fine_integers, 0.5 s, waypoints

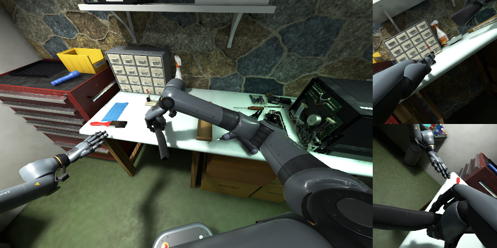R 547 40 915, -2 -4 -100, 24 97 -4, 13, tips 12 25 124, 25 63 126, 6 45 63, -14 43 56. L 569 363 777, 32 -38 -87, -76 44 -48, 27, tips 58 -103 74, 33 -141 99, 6 -153 102, -22 -144 96. Base. Head -11 46. Camera 129 -16 1355, 68 -14 -72, -20 -98 0
54666,4022,91517,-3740,-31018,655,1303,1250,2478,12402,2495,6326,12586,560,4535,6317,-1359,4320,5645,56851,36308,77678,-14148,25754,-7689,2715,5779,-10320,7362,3307,-14086,9911,560,-15284,10153,-2188,-14415,9647,0,0,0,-1994,7975

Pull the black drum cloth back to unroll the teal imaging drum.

52179,4942,91555,2107,-31028,735,0,1814,4628,11823,2301,4353,11868,560,4438,6449,-1333,4182,5774,56850,36313,77685,-14147,25754,-7689,2786,5786,-10315,7365,3323,-14309,9565,560,-15293,10142,-2190,-14454,9611,-1,1,-6,-1930,7968
